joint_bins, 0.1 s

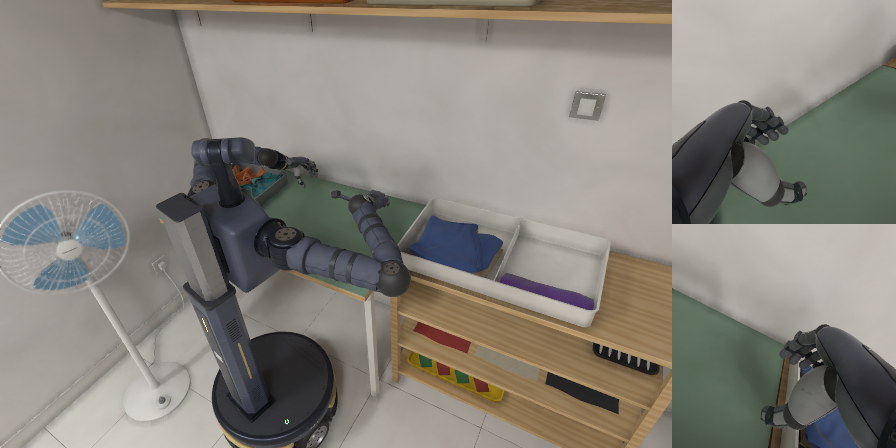R joints 87 77 -80 138 52 -53 66, 479 -198 972, 29 26 -92, 92 17 34, 65, tips 15 7 125, 21 87 126, 4 87 126, -13 87 122, -28 89 109. L joints 100 60 -91 136 48 -75 90, 497 163 972, 27 -19 -95, -96 -9 -26, 64, tips 15 -7 124, 21 -86 126, 4 -86 125, -12 -87 122, -28 -89 109. Torso joints 581. Base. Camera -466 -1049 1880, 53 60 -60, 70 -71 -9

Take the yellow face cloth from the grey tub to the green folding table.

128 128 128 128 128 128 128 172 128 128 128 128 128 128 128 128 128 128 128 128 128 128 128 128 128 128 128 128 128 128 178 128 130 128 128 125 128 128 126 128 128 131 128 128 128 128 128 128 128 128
